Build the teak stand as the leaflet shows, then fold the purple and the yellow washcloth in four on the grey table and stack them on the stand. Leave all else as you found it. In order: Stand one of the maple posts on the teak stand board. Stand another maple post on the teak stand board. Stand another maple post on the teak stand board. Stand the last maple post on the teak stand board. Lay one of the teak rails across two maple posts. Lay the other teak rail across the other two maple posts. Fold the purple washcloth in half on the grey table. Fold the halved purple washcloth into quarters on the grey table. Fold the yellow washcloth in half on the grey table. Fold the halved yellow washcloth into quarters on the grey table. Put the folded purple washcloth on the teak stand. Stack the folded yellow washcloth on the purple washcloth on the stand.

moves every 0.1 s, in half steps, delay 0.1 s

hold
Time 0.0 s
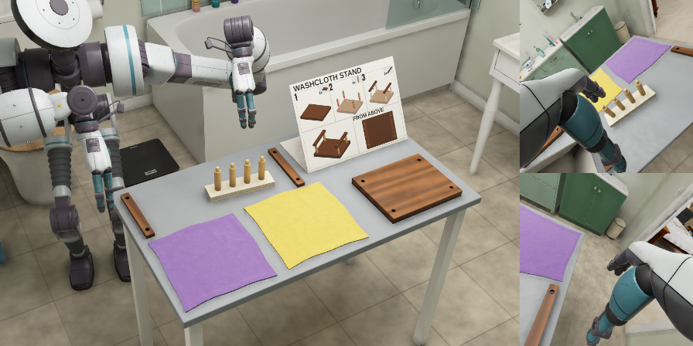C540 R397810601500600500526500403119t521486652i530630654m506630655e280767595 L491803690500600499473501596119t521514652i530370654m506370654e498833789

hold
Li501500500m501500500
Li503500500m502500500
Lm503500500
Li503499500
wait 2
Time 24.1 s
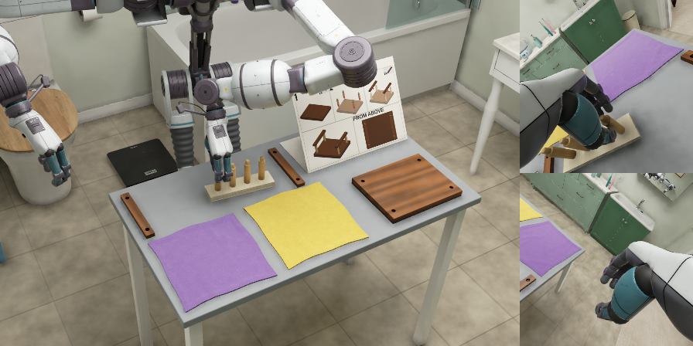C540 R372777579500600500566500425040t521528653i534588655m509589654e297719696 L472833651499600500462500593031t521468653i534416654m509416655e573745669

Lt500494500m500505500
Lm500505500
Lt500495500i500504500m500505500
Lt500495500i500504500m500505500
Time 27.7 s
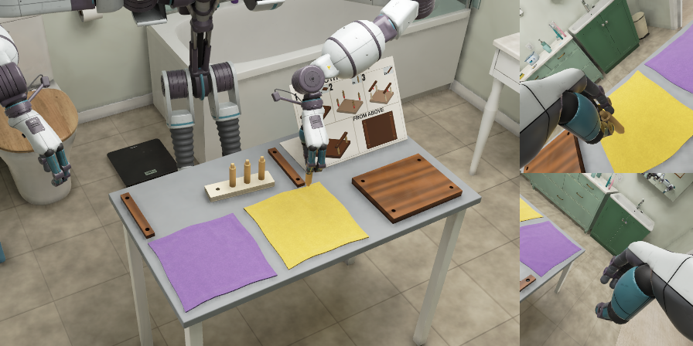C540 R371777579500600500566500425040t521528653i534588655m509589654e297719696 L545814638500600500471500596008t521456653i534423655m508431653e623719727

L608508525498504501500e528500613
L610510525498504501500e519498605
L608512525500504500500
L608512523501504502500
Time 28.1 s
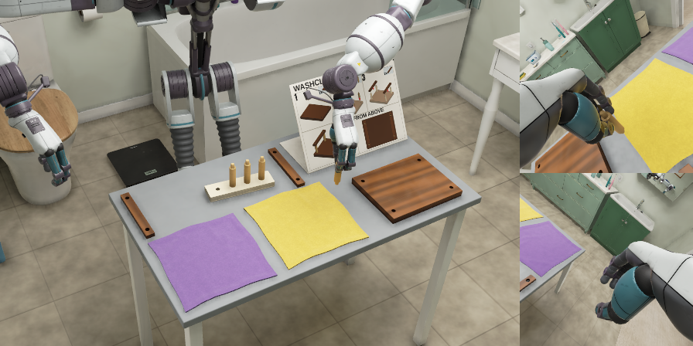C540 R372777579500600500566500425040t521528653i534588655m509589654e297719696 L568817643500600499474501597008t521456653i534423655m508431653e629719751

L608510523501504502500
L609508523500504500500
L609508521499504498500t503488497i497511497m500501500
L609508521500504500500
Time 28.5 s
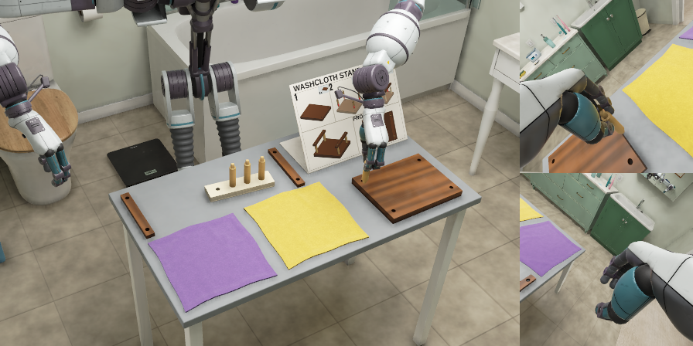C540 R372777579500600500566500425040t521528653i534588655m509589654e297719696 L590819648500600500477500597008t521456653i534423655m508431653e631721770

L608510519500504500500
L610510518498504501500
L610508516
L610508516500502500500
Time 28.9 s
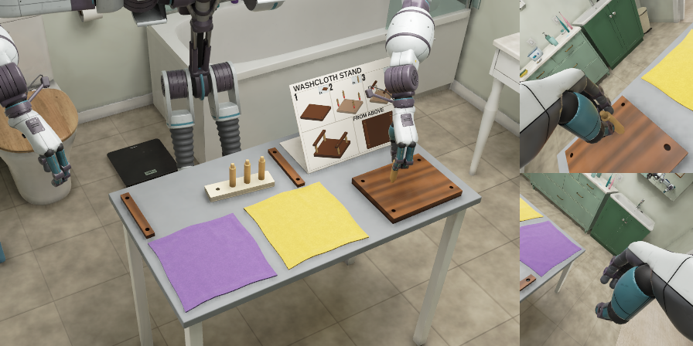C540 R371777579500600500566500425040t521528653i534588655m509589654e297719696 L613821651500600500480500598008t522456653i533423655m508431654e630723781

L609508514499504498500
L609508514
L609506512499502498500
L608506511500502500500
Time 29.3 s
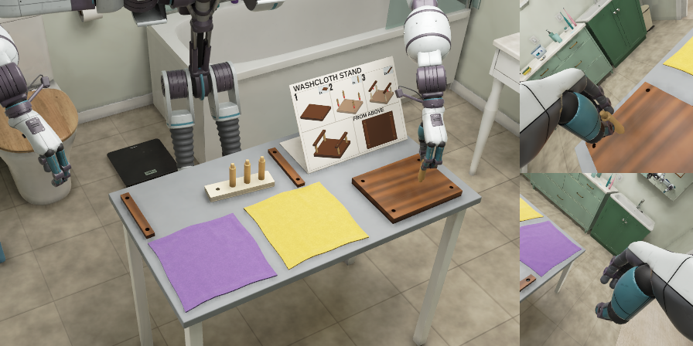C540 R371777579500600500566500425040t521528653i534588655m509589654e297719696 L636823654500600499482501598008t522456653i533423655m508431654e630724786

L604508510
L595510508
L573510503
L548510502
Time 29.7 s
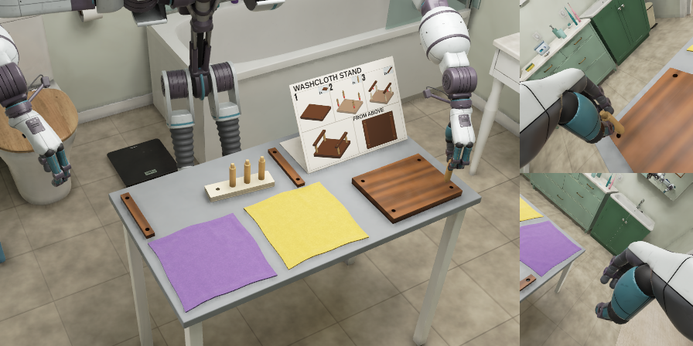C540 R372777579500600500566500425040t521528653i534588655m509589654e297719696 L657824655500600500483500599008t522456653i533423655m508431654e630724784

L523504502
hold
hold
hold
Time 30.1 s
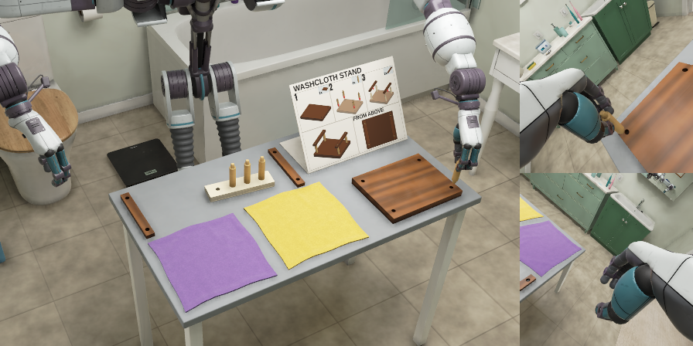C540 R371777579500600500566500425040t521528653i534588655m509589654e298719696 L662825656500600500483500599008t522456653i533423655m508431654e630725782

L500502500
L499504498t502488496i498512496m501500500
L498508499
L496508499
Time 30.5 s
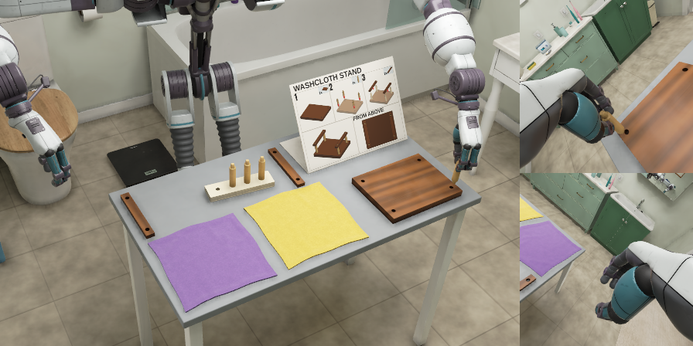C540 R372777579500600500566500425040t521528653i534588655m509589654e297719696 L662826655500600500483500599008t522456653i533423655m509431654e630725782

L496508499
L496508499
L496508499
L496508499
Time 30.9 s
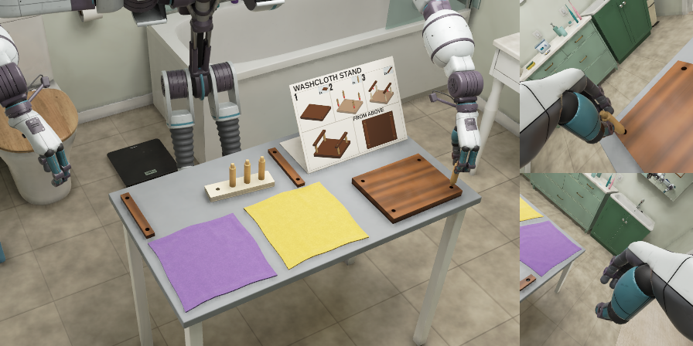C540 R371777579500600500566500425040t521528653i534588655m509589654e297719696 L661828655500600500483500599009t522456653i533423655m509431654e630725781

L498508499
L499508498
L501506498
L502506499
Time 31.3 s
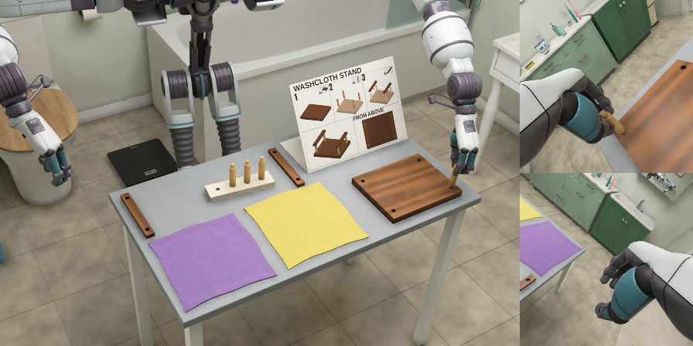C540 R371777579500600500566500425040t521528653i534588655m509589654e297719696 L660829655500600500483500599009t522456653i533423655m509431654e630725781

L502506499
L502506499
L502506499
L501506502
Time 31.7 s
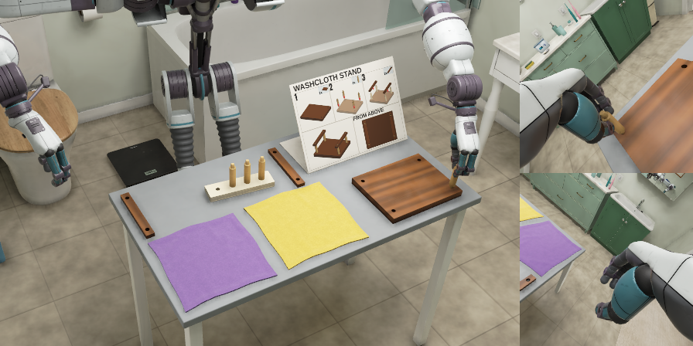C540 R371777579500600500566500425040t521528653i534588655m509589654e297719696 L661831655500600500483500599009t522456653i533423655m509431654e630726780

L501508504
L501508504
L501510504
L501510504
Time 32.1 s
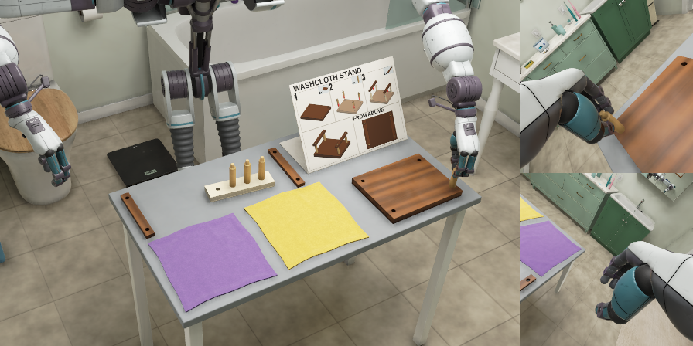C540 R371777579500600500566500425040t521528653i534588655m509589654e297719696 L661832655500600500483500599009t522456653i533423655m509431654e630726780

L501512504
L501512504i499511496
L500500500
hold
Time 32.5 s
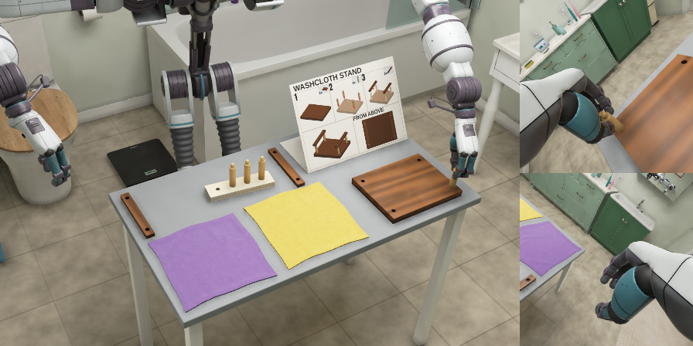C540 R371777579500600500566500425040t521528653i534588655m509589654e297719696 L661834656500600499483501599009t522457653i534424654m509431654e630726779

hold
hold
hold
hold
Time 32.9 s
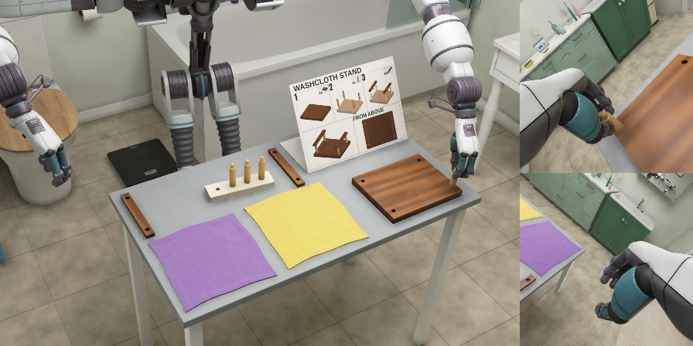C540 R372777579500600500566500425040t521528653i534588655m509589654e298719696 L661834656500600500483500599009t521456653i535424654m509430654e630726779

Lt502490497i498508497
L500500500t501496499i499503499m500501500
Lt500501500i500499500m500499500
hold
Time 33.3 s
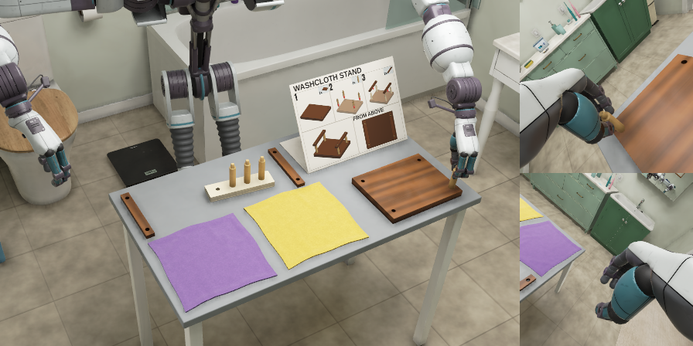C540 R371777579500600500566500425040t521528653i534588655m509589654e297719696 L661834656500600500483500599010t521457653i535423654m509430654e630726779

Lt500501500m500498500
Lt500501500i500499500
Lt500502500i500498500m500497500
Lt500507500i500493500m500491500
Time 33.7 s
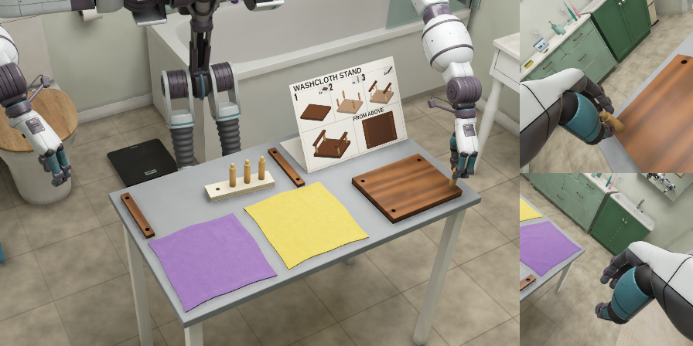C540 R371777579500600500566500425040t521528653i534588655m509589654e297719696 L661833656500600500483500599013t521459653i535421654m509428654e630726779

Lt500510500i499490500m500487500
Lt500509500m500488500
Lt500506500i499496500
Li500501500
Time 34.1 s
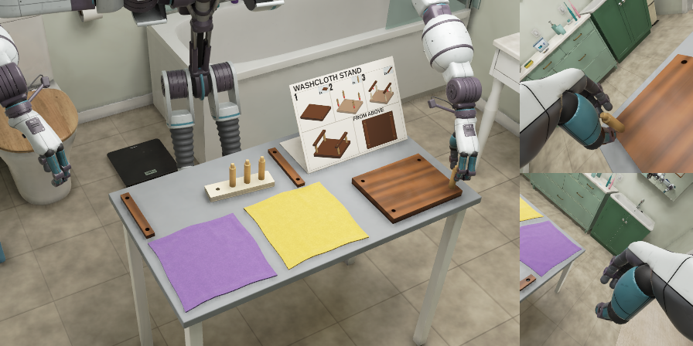C540 R371777579500600500566500425040t521528653i534588655m509589654e297719696 L661833656500600500483500599034t521468653i534412654m509415654e630726779

L500498500i500502500
L500486500i500502500
L500470500
L498462501
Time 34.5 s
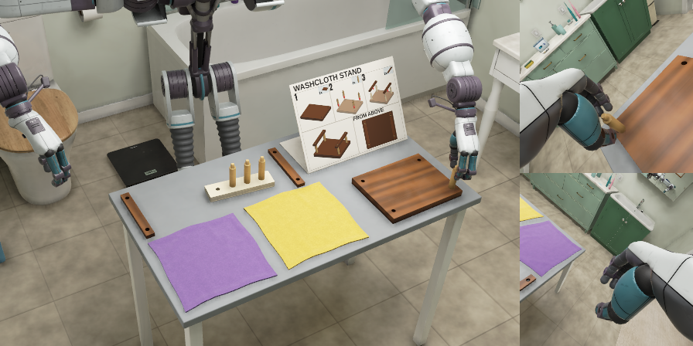C540 R372777579500600500566500425040t521528653i534588655m509589654e297719696 L661832656500600500483500599036t521470653i534413654m509414654e630726780

L496464501
L479472497
L456482497500502500500
L427490499500510500500
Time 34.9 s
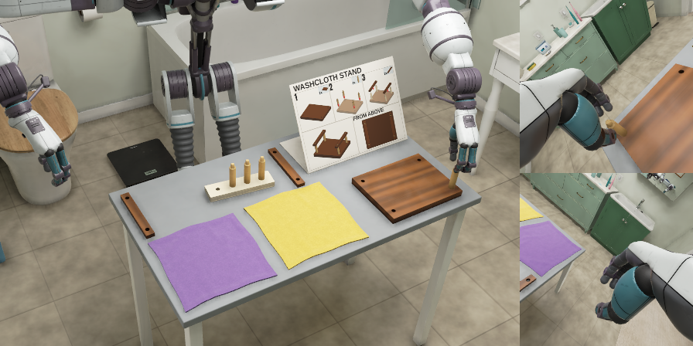C540 R371777579500600500566500425040t521528653i534588655m509589654e297719696 L658825656500600500483501599036t521470653i534414654m509414654e630725784

L406490498500520500500
L394490497500530500500
L392490498501536502500
L398492498502540501500
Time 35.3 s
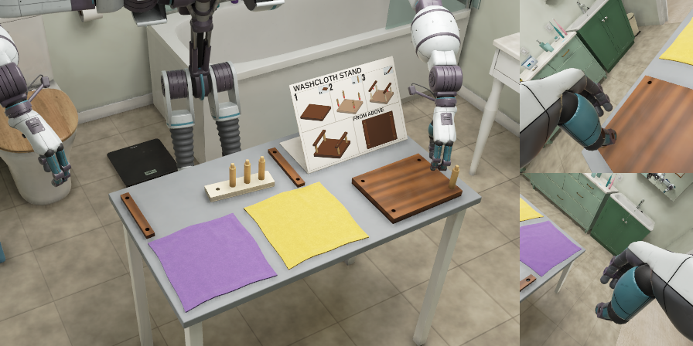C540 R371777579500600500566500425040t521528653i534588655m509589654e297719696 L638823655501600499499501600036t521470653i534414654m509414654e629725787

L404494497501540502500e502494491
L410494497501540502500
L415492498501540502500
L419494499501540502500
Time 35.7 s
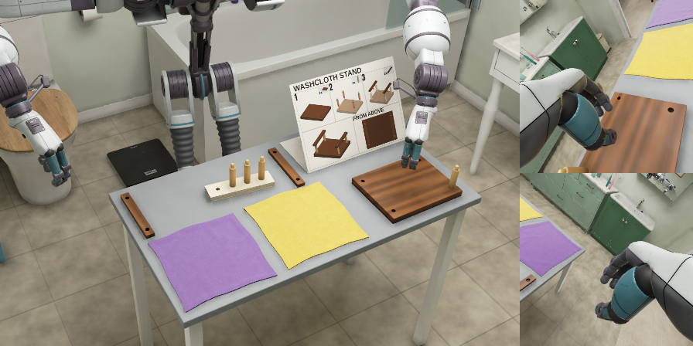C540 R372777579500600500566500425040t521528653i534588655m509589654e298719696 L619821655501600499528500596036t521470653i534414654m509414654e629724787

L420494496501540502500
L424494495501540502500
L425494497501540504500
L427496499501538504500e503496464
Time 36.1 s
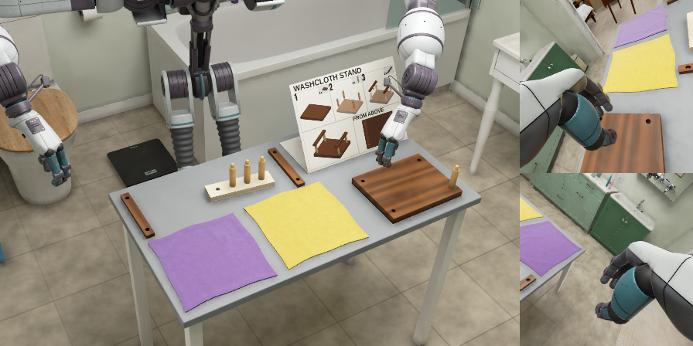C540 R371777579500600500566500425040t521528653i534588655m509589654e297719696 L602820655501600499554500584036t521470653i534414654m509414654e630725782

L429494498501538502500
L431492498500540500500
L429496498502540501500
L431494498502540501500
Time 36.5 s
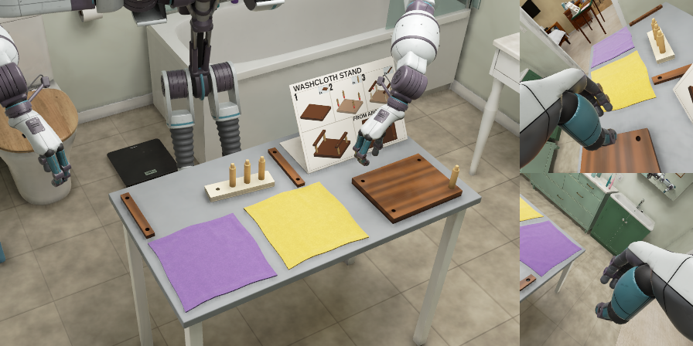C540 R371777579500600500566500425040t521528653i534588655m509589654e298719696 L587818656501600499575500566036t521470653i534414654m509414654e631724775

L431494498501538502500
L432494500501538502500e499496451
L432494500501538502500e498494445
L432494500500540500500
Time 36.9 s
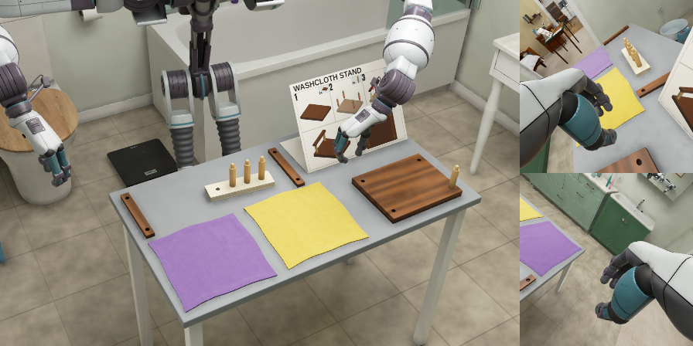C540 R372777579500600500566500425040t521528653i534588655m509589654e298719696 L573817656500600500591500542036t521470653i534414654m509414654e631725766

L432498501502540499500
L432500500502538499500
L429500498501538502500e491500434
L427502499501538502500
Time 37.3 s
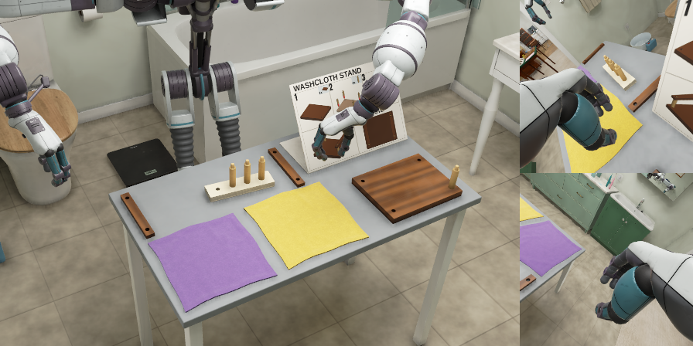C540 R371777579500600500566500425040t521528653i534588655m509589654e297719696 L559817656500600500599500515036t521470653i534414654m509414654e630725754

L427502499500538500500
L425502499502540499500
L423504500502540499500e479502421
L421504498500538500500e476500417
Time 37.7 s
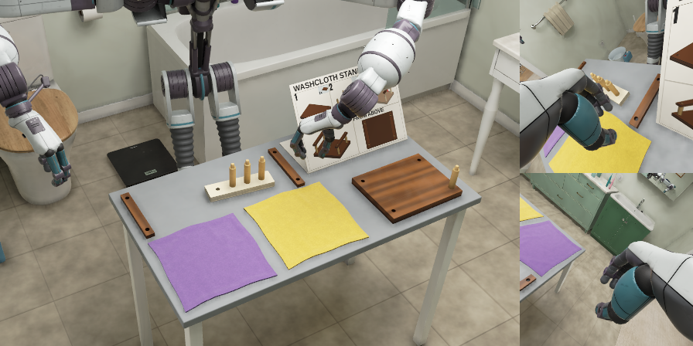C540 R371777579500600500566500425040t521528653i534588655m509589654e298719696 L543817656500600500599500486036t521470653i534414654m509414654e627725739

L419504499501538502500e472502416
L415506500501538502500e464508412
L412504496500538500500e457506410
L404506498500538500500e449510402
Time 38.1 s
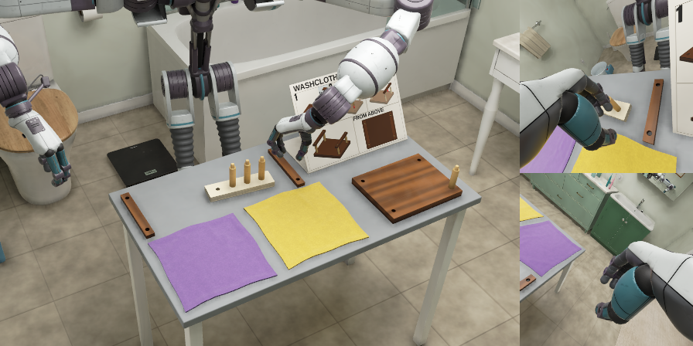C540 R372777579500600500566500425040t521528653i534588655m509589654e297719696 L526818656500600500591500460036t521470653i534414654m509414654e621726722

L396508499500538500500e442512399
L390508498500536500500e435512397
L390506498500532500500e428512401
L392510500500520500500e432514415
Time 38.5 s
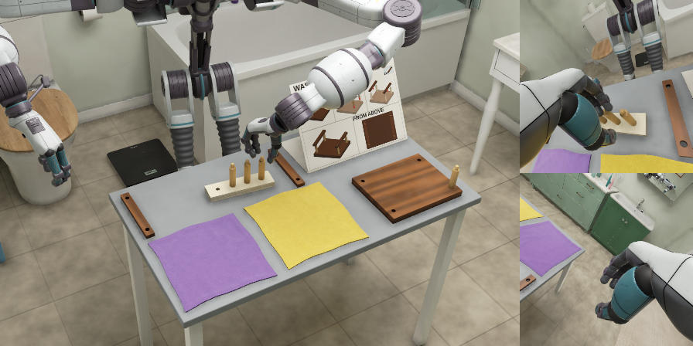C540 R371777579500600500566500425040t521528653i534588655m509589654e298719696 L504820656500600500577500437036t521470653i534414654m509414654e609728701

L401510500500508500500e438514432
L425512499e454514452
L450512499e469512471
L477508498e486506487
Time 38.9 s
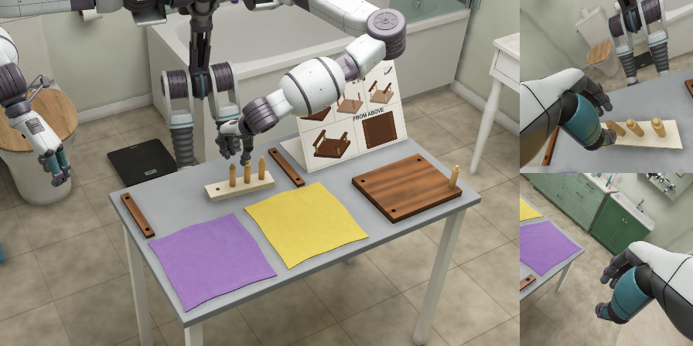C540 R371777579500600500566500425040t521528653i534588655m509589654e297719696 L486822656501600500573499432036t521470653i534414654m509413654e596731685

L494502500
hold
hold
L496512501t500499500i500501500m500501500
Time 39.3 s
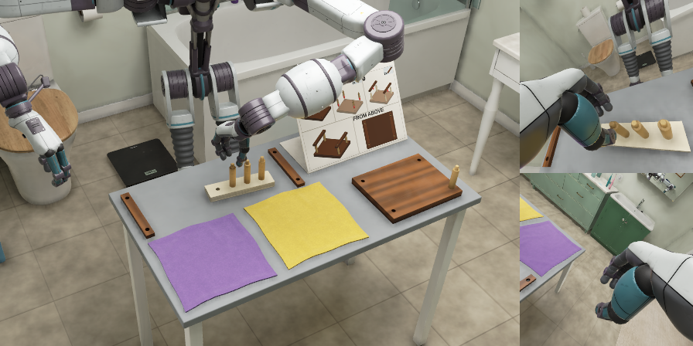C540 R372777579500600500566500425040t521528653i534588655m509589654e298719696 L484823656501600500573500432036t521470653i534414654m509413654e594731683

L494526502i500501500m499500500
L497540503t501495499i500502499m500502499
L500546500t500498500i500502500m500502500e493524498
L500540500t500497500e493518498
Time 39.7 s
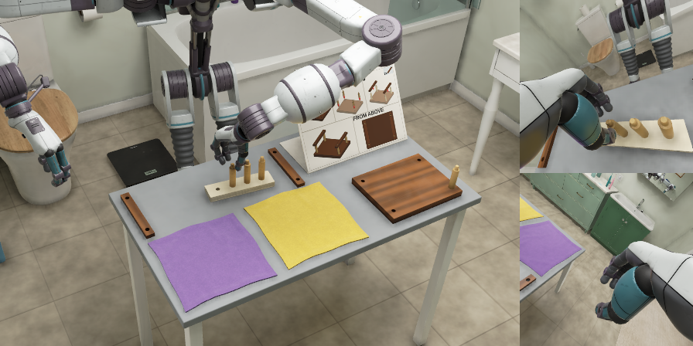C540 R371777579500600500566500425040t521528653i534588655m509589654e297719696 L483829656500600500573500432032t521468653i534415654m509415654e593735683

L500530500t501493499i499503500m500503500e495514497
L501516502t500501500i500499500m500499500
Li500499500m500500501
Li500499501
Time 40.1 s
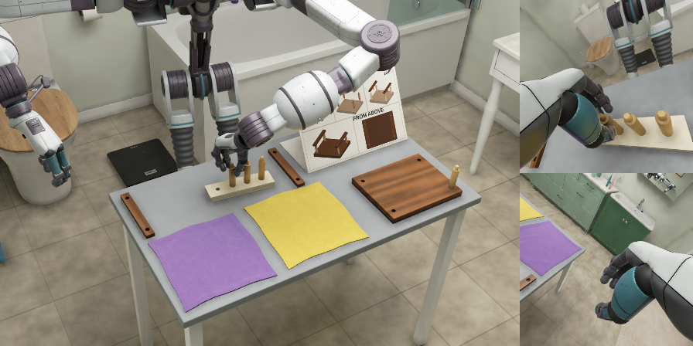C540 R371778579500600500566500425040t521528653i534588655m509589654e298719696 L483834656500600500573500432027t522465652i533417654m509416654e592738682

Lt500501500i500501500m500501500
Lt500497501i500505500m500504500
Li500506500m500506500
Lt500496500m500505500
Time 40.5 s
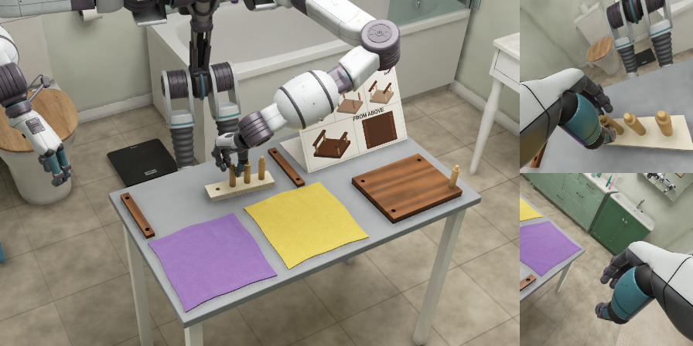C540 R371777579500600500566500425040t521528653i534588655m509589654e297719696 L483834656500600500573500432027t521466653i534419655m509418655e592738683

Lt500495500i500505500m500506500
Lt500495500i500506500m500506500
Lt500496500i500506500m500505500
Lt500495500i500506500m500506500
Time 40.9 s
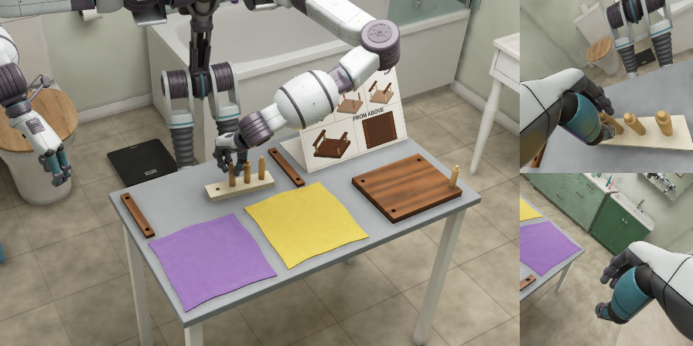C540 R371777579500600500566500425040t521528653i534588655m509589654e297719696 L483834656500600500573500432015t522461654i534425655m509425655e592738683

Lt500499499i500501499m500501499
Lt500493498i500503499m500503499
Lt501487496i499504498m499504497
Lt501484496i499507498m499506497
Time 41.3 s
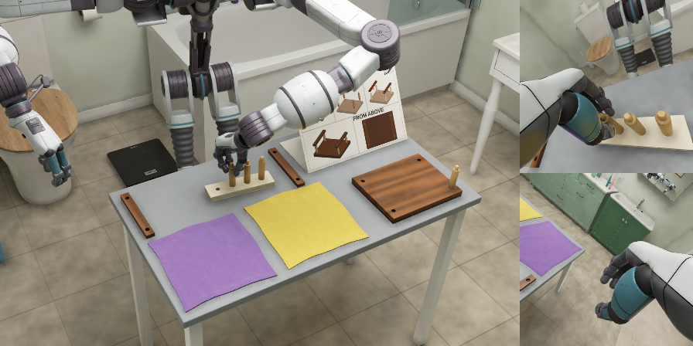C540 R371777579500600500566500425040t521528653i534588655m509589654e297719696 L483834656500600500573500432013t521460653i534427655m509427655e592738683

Lt501486496
Li498508497m500506497
hold
Lm500506498
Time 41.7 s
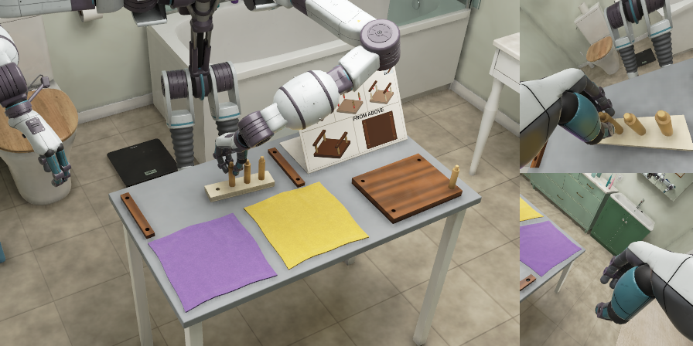C540 R371777579500600500566500425040t521528653i534588655m509589654e297719696 L483834656500600500573500432010t521458653i534427655m509428654e592738683

hold
L500496500
L500484500
L499468498
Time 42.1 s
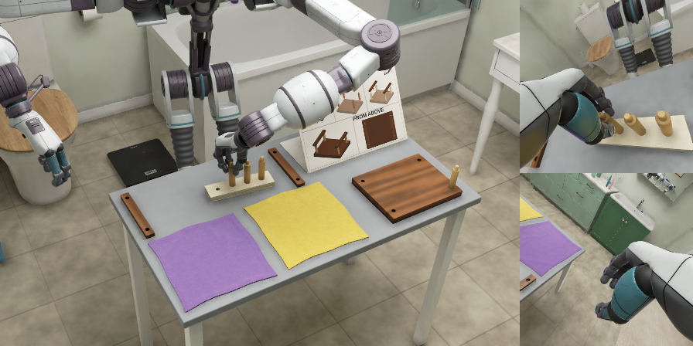C540 R371777579500600500566500425040t521528653i534588655m509589654e297719696 L483834656500600500573500432010t521458653i534427655m509428654e592738683

L504456493e507474502
L513448486e512468507
L533440475501494502500e524464519
L555436465501486502500
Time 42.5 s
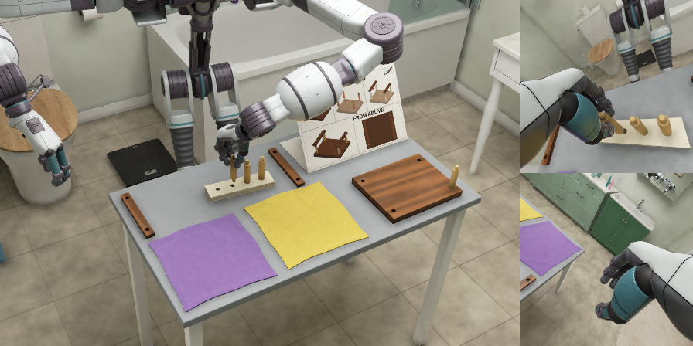C540 R371777579500600500566500425040t521528653i534588655m509589654e297719696 L485824654500600500573500432010t521458653i534427655m509428654e593733683

L581448470502478499500
L600464486502474499500e566476576
L611484504500468500500e572482593
L613494513500466500500e573486605
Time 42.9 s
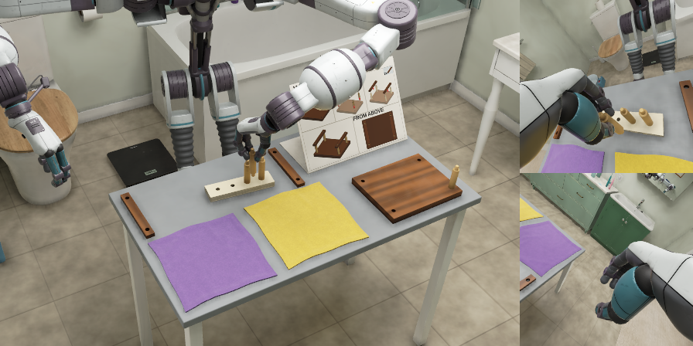C540 R371777579500600500566500425040t521528653i534588655m509589654e297719696 L502814649500600500584500445010t521458653i534427655m509428654e604727694

L609504523500464500500e569494610
L608506525500462500500e561496614
L602508527501460498500e553498612
L598506528501460498500e546498612
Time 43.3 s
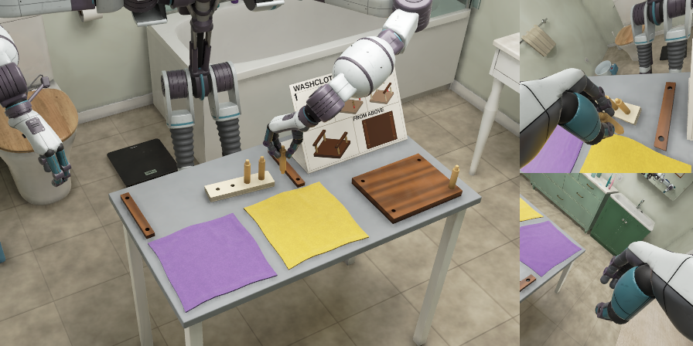C540 R372777579500600500566500425040t521528653i534588655m509589654e297719696 L525815653500600500595501470010t521458653i534427655m509428654e619725718

L595508529500462500500e538498612
L593510529500462500500e531500610
L592506527499462498500e524498605
L591512530500460500500e519500605
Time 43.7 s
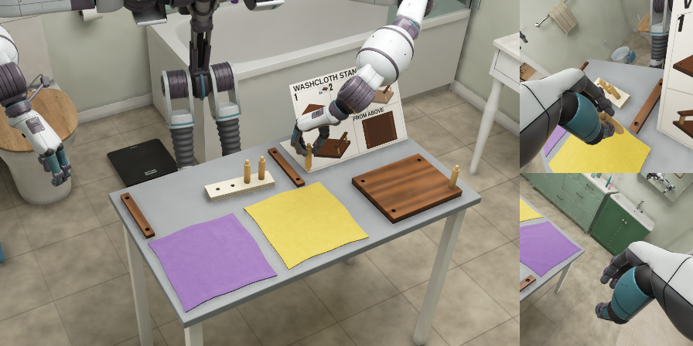C540 R371777579500600500566500425040t521528653i534588655m509589654e297718696 L545816659500600500600500498010t521458653i534427655m509428654e627724741

L590508528500460500500e515500604
L590508528500462500500e510500601
L589508530499462498500e504498594
L591510530499460498500
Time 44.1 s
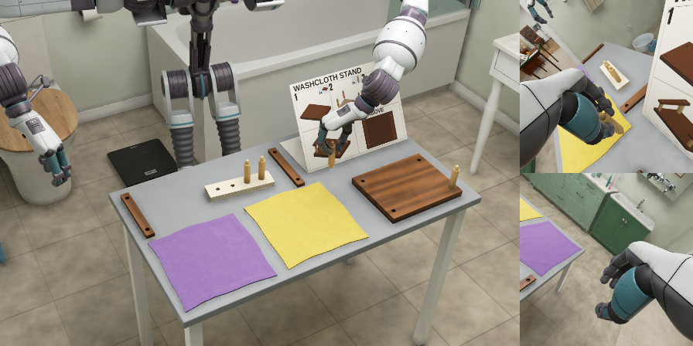C540 R372777579500600500566500425040t521528653i534588655m509589654e297719696 L564818665499600500597501526010t521458653i534427655m509428654e631725763

L591508530499460498500
L594510533500462500500
L596510534500462500500t503487496m500505498
L600510533500460500500
